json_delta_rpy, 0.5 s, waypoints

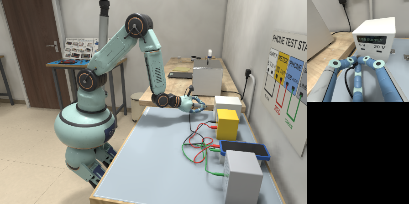R 540 87 54, 82 48 -30, 20 -74 -64, 4, tips 0 -11 147, 7 4 145, -10 6 147. Base. Camera 510 -935 489, -21 90 -38, 97 22 -2

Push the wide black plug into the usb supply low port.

{"arm": {"position": {"x": 16.0, "y": 2.2, "z": -1.8}, "rotation": {"roll": 18.0, "pitch": 1.3, "yaw": -10.8}, "grip": 0.00, "thumb": {"thumb_x": 0.0, "thumb_y": 6.0, "thumb_z": -3.0}, "index": {"index_x": -5.5, "index_y": -2.4, "index_z": -2.9}, "middle": {"middle_x": 8.5, "middle_y": -5.5, "middle_z": -5.0}}, "base": {"forward": 0.0, "left": -0.1, "turn_left": 0.0}}
